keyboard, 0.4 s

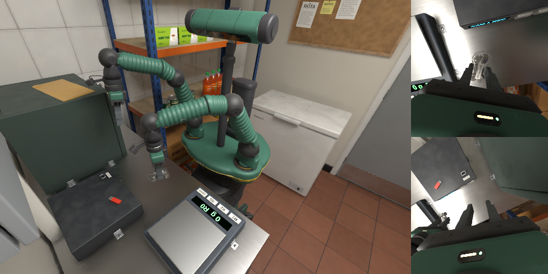R -376 432 722, -8 100 -6, -53 1 84, 36. L -183 608 573, 0 100 0, -39 0 92, 33. Base. Camera 742, 2 58 82, 100 -4 0

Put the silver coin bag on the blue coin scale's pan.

L> d47 r2 s81 x2
